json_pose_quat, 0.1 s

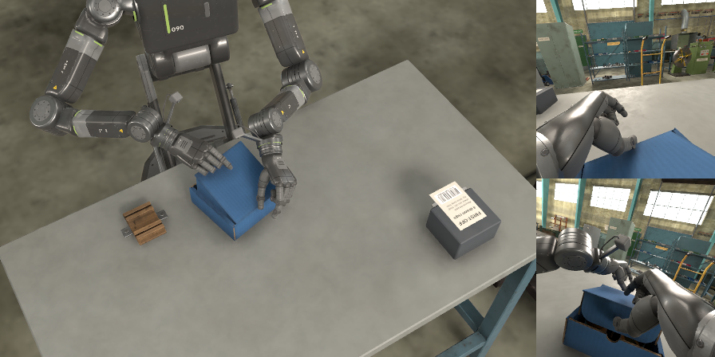R 520 -50 116, 25 60 -76, 78 34 53, 29, tips 15 16 124, 15 76 125, 7 43 74, -10 40 66, -22 40 59. L 672 22 85, 50 -45 -74, -86 -37 -35, 24, tips 15 -21 124, 15 -76 126, 6 -43 74, -10 -41 66, -21 -39 59. Base. Camera 1638 -290 1634, -55 18 -81, 33 95 -1
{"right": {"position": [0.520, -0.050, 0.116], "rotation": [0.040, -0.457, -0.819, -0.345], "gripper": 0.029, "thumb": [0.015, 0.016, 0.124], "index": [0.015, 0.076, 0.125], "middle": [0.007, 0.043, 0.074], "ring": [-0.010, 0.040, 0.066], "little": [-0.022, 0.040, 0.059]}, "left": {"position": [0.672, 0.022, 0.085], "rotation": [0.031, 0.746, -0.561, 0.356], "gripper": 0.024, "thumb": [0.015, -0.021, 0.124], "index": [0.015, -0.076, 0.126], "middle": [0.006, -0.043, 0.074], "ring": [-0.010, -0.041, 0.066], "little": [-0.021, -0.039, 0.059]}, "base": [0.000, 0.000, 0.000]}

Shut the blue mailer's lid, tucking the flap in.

{"right": {"position": [0.521, -0.049, 0.102], "rotation": [0.059, -0.463, -0.823, -0.325], "gripper": 0.012, "thumb": [0.016, 0.024, 0.124], "index": [0.015, 0.078, 0.125], "ring": [-0.010, 0.040, 0.069], "little": [-0.021, 0.040, 0.059]}, "left": {"position": [0.670, 0.020, 0.082], "rotation": [0.034, 0.746, -0.563, 0.354], "gripper": 0.041, "thumb": [0.015, -0.003, 0.124], "index": [0.015, -0.077, 0.126]}}
